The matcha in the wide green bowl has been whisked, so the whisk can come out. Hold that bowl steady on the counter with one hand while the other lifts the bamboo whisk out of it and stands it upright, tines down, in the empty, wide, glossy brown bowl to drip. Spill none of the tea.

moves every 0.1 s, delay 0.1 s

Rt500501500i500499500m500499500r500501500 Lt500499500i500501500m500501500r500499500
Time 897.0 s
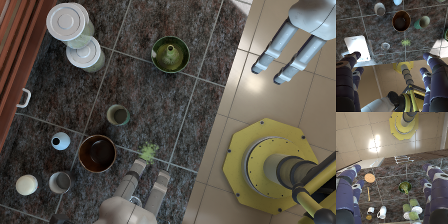C586 R575673311500600500456500410202t529383735i529616735m471616735r471384735e689613324 L480670201500600500543500590202t529617735i529383734m471383734r471617734e518624096

R499500501t500512500i500488500m500488500r500512500 L500500502501501500500t500488500i500512500m500512500r500488500
R498500502500498501500 L500500504501502500500t500488500i500512500m500512500r500488500
R495501503500496502500t500510499i500490499m500490499r500510499 L499501508502504501500t500490500i500511500m500511500r500489500
R492501505499495503500t500506499i500490499m500490499r500510499 L499501513504507502500t500494500i500511500m500511500r500489500
R488502507499493505500t500505500i500489500m500489500r500511500 L499501518507509502500t500495500i500511500m500511500r500489500
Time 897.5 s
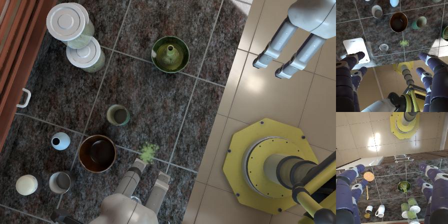C586 R572673312498600499461499408176t529398734i529600735m471600735r471400735e689614325 L480670205499600503549498587177t529602735i529400735m471400735r471600735e517625097

R486504509499491506500t500506500i500489500m500489500r500511500 L499502523508511502500t500495500i500511500m500511500r500489500
R485506510499490507500t500508500i500495500m500495500r500505500 L500503527509512503500t500493500i500511500m500511500r500489500
R483508511499489507500t500508500i500497500m500497500r500503500 L501504530510513503500t500492500i500511500m500511500r500489500
R481510511499489507500t500499501i500494501m500494501r500506501 L502505532511514503500t500492500i500511500m500511500r500489500
R480512511498489508500t500506501i500482501m500482501r500518501 L502506534511514503500t500491500i500511500m500511500r500489500
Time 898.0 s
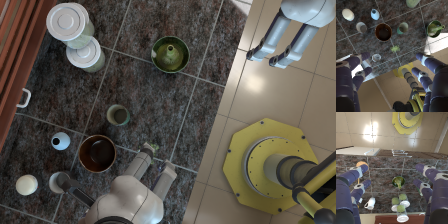C586 R563676317487599496481493402156t529408735i529589735m471589735r471411735e688620333 L480672221496598519569489571147t529590735i529418735m471418735r471582735e511630097

R480514512498488508500t500502500i500495500m500495500r500504500 L503508535511514503500t500491500i500511500m500511500r500489500
R481514512499488508500t500512500i500490500m500490500r500510500 L504508534512514503500t500491500i500512500m500512500r500488500
R480515509499489509500t500499499i500510499m500510499r500490499 L504508533512514503500t500491500i500512500m500512500r500488500
R481515508499489509500 L505509533512514503500t500490500i500512500m500512500r500488500
R482517510498489508500 L506510535512515503500t500490500i500512500m500512500r500488500
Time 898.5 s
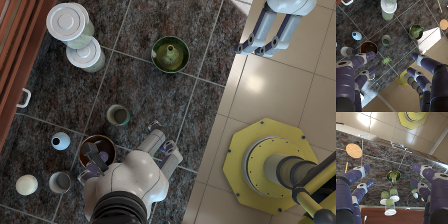C586 R551684322475596489506490401148t529412735i529586735m471586735r471414735e686629344 L482676241498593537587484547113t529575735i529436735m471436735r471564735e504636099

R482517510498489508500t500499500 L506511534512515502500t500491500i500512500m500512500r500488500
R481518508498489508500 L506511533512514502500t500489500i500512500m500512500r500488500
R482518508499489508500i500501500m500501500 L507511533512514502500t500489500i500512500m500512500r500488500
R482519508499489508500 L507512533512515503500t500488500i500512500m500512500r500488500
R482519506498489509500e500521517 L506513533512515503500t500488500i500513500m500513500r500487500
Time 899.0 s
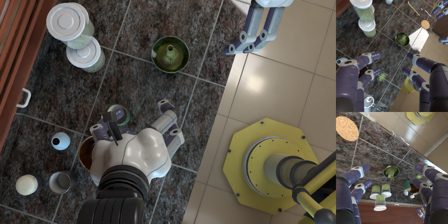C586 R541694327467592480530490405153t529411734i529589734m471589734r471411734e683642353 L486682260505585553597483517077t529557735i529455735m471455735r471545735e496643103

R483521505498489508500 L507513532512514502500t500487500i500506500m500506500r500494500
R483521506498489508500 L508513533512514502500t500487500i500505500m500505500r500495500
R483521506498490508500 L508514532511513502500t500487500i500503500m500503500
R484521505499490508500 L508515533511513502500t500497498i500508498m500508498r500492498
R484521503499491507500 L509515532511513502500t500492497i500516496m500516496r500484496
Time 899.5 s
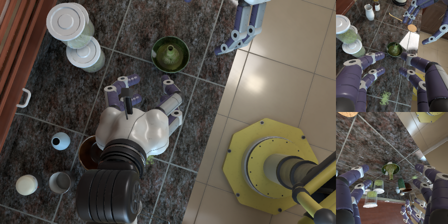C586 R531705329460586469551493414153t529411734i529589734m471589734r471411734e680655361 L491689279516575564599489488047t529538734i529465734m471465734r471535734e488651110

R484521502498492506500 L508515531510512501500t500498500i500499500m500499500r500501500
R484521501499492506500 L509516531509511501500
R485521501499493506500 L509517529508509501500
R487519498499494505500 L509516526507508501500r500503501
R489518497499495504500 L508515524506507501500
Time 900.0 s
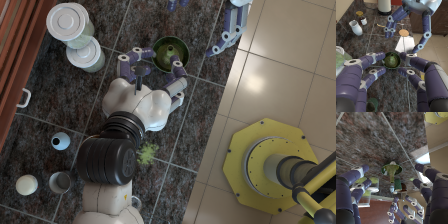C586 R522716329458582461565497424153t529411734i529589734m471589734r471411734e674668365 L496697296527567569594495467046t529536734i529465734m471465734r471536734e481656121

R490517497499496504500 L507515521506506501500
R492514498499497503500 L506513518505504500500
R495510497500498503500 L505510513504503500500
R496508497500498502500 L503508510503503501500
R497506498 L503507506502502500500
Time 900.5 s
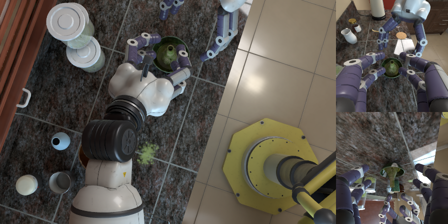C586 R518723327457579457570500429153t529411734i529589734m471589734r471411734e671675366 L500704305532563571591500459046t529536734i529465734m471464734r471536735e478659128

R498504498500500501500 L502505504
R499502499500500501500 L501503502501500500500
R500501500 L501500501
L500500501
hold
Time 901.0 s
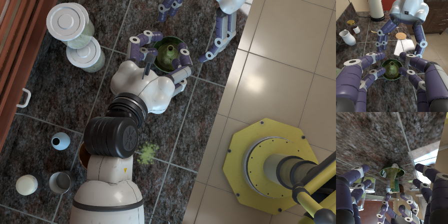C586 R518724326456579457571500429153t529411734i529589734m471589734r471411734e671676366 L500705306533562571591500458046t529536734i529465734m471464734r471536735e477660129

hold
Rt500502500i500498500m500498500r500502500 L500500500t500499500i500501500m500501500r500498500
R497506498t500506500i500495500m500495500r500506500 L501503502t500495500i500504500m500504500r500495500e497505502
R495513495i500495500m500495500 L503506505r500495500e497505505
R491520493i500494500m500494500r500505500 L504511509t500500501i500499500m500499500r500499500e499501508
R490522492 L506512512t500497499i500504499m500504499r500495498e499500511
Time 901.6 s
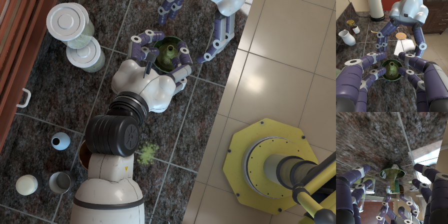C586 R516728325457579457571500429143t529416734i529585734m471585734r471416734e669678366 L501707308533562571591500458038t529532734i529468734m471468734r471531735e476661131

R490521490t500501500i500498500m500498500 L506513513t500498500i500502500m500502500r500499500e498500511
R490519490t500498500i500498500m500498500r500502500 L506513512t500497499i500504499m500504499r500496499e498500511
R493514493t500502501i500494501m500494501r500507501 L505512510t500495499i500506499m500506499r500493499e499500509
R496509496t500504500i500495500m500495500r500505500 L504510508501500500500t500499500i500501500m500501500r500499500e499501507
R498504498t500513500i500495500m500495500r500505500 L503507506t500502501i500498501m500498501r500503501e499501505
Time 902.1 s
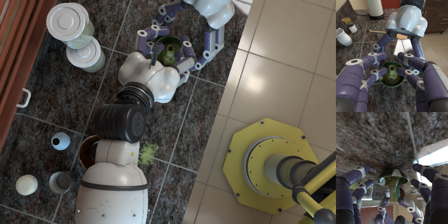C586 R511738320457579456571500429134t529418735i529578735m471577735r471423735e665682365 L504714315533562571591500458029t529527734i529473733m471473733r471525733e476661137

Rt500511500i500495500m500495500r500505500 L502505504t500503501e500499503
Rt500508500i500495500m500495500r500505500
Rt500499500i500495500m500501500r500505500
Rt500499500m500501500
Rt500500499m500497500 Lt500495500i500505500m500505500r500496500
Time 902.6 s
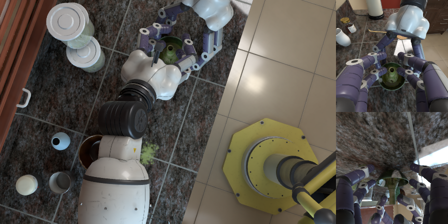C586 R511739320457579457571500429118t529428735i529571735m471576735r471428735e665682365 L505716316533561572591500458035t529530735i529470734m471470734r471529734e476661138

Rt500504500i500494500m500491500r500507500 Li500510500m500510500
Rt500505500i500493500m500489500r500509500 Lt500495500i500504500m500504500r500495500
Ri500494500r500508500 Lt500495500i500504500m500504500r500495500
Rt500499500i500504500m500495500r500501500 Lt500495500i500503500m500503500r500495500
Lt500499500i500501500m500502500r500499500
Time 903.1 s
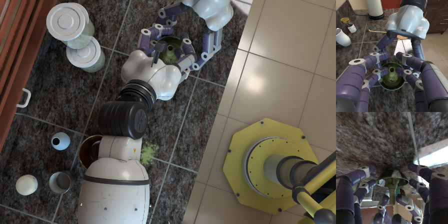C586 R511739320457579457571500429106t529433735i529564735m471574735r471429735e665682365 L505716316533561572591500458020t529522735i529477734m471477734r471523734e476661138

Rm500494500r500502500 Lt500498498i500505498m500505498r500495498
Rm500493500 Lt500496498i500507497m500508497r500493497
Rm500492500r500503500
Rm500492500r500504500 Li500504499r500493498
Rm500491500
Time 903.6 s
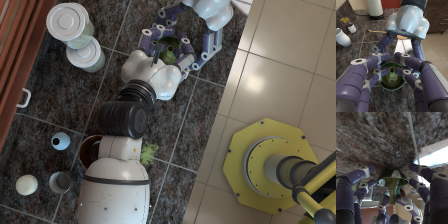C586 R511739320457579457571500429114t529431735i529570735m471573735r471428735e665682365 L505716316533561572591500458007t529517733i529485732m471479734r471522734e476661138

Rr500505500
Rm500491500
Rm500490500r500506500
Rr500507500 L500497500
Rm500489499 L500493500
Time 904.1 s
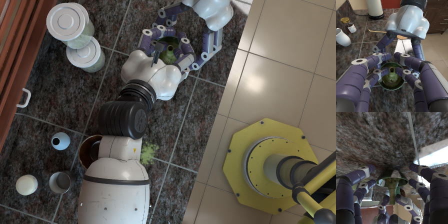C586 R511739320457579457571500429114t529430735i529570735m471572735r471427735e665682365 L505716316533561572591500458006t529517733i529486732m471479734r471522734e476661138

L500487500
Rr500508499 L500481500
Rm500489499r500509499 L500475499
Rm500489500r500510500 L500471495
Rr500511500 L501471484
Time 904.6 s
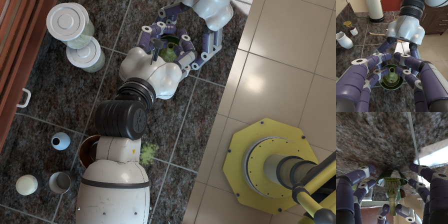C586 R511739320457579457571500429114t529430735i529570735m471571734r471427734e665682365 L505706315533561572591500458006t529517733i529486732m471479734r471522734e478657137

Rm500489500 L501474473
Rm500488500r500512500 L499479462500501500500
L497486457500502500500
Rr500513500 L494490454500503499500
Rm500487499 L491492453499504499500
